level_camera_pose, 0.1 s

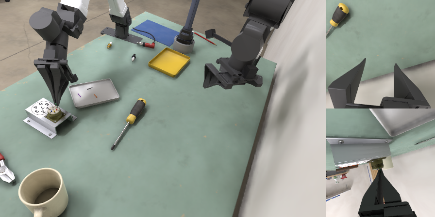R -232 481 448, 12 42 -90, 99 -5 11, 3. L 220 388 502, -7 99 -8, 93 10 36, 75. Camera 555, 11 71 69, 99 -15 0
R442620362512542410599495511003 L555597375493599492593510536075

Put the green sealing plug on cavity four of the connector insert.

R442620362512542410599495512000
